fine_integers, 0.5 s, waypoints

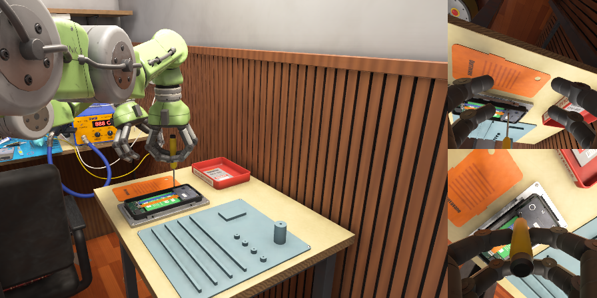R 498 163 927, 0 0 -100, 72 -70 0, 11, tips 18 -14 130, 18 13 131, -18 6 130, -18 -6 130. L 506 323 895, 9 -42 -90, 98 22 0, 60, tips 18 38 138, 18 -38 139, -18 -39 139, -18 38 139. Base. Camera 116 -478 1218, 61 72 -34, 76 -65 0
49798,16257,92717,-28907,-12231,-52,1090,1826,-1431,13042,1842,1260,13093,-1842,599,12972,-1842,-560,12967,50616,32341,89459,17358,21589,-3867,6027,1820,3778,13814,1842,-3849,13884,-1842,-3873,13894,-1842,3828,13879,0,0,0

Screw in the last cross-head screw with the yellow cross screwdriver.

49915,16338,92286,-28964,-12193,35,0,1864,-594,12530,2242,-135,12293,-1842,-535,12221,-1842,575,12223,50563,32402,89548,17357,21588,-3868,6034,1820,3771,13816,1842,-3895,13848,-1842,-3880,13905,-1842,3865,13904,8,6,0
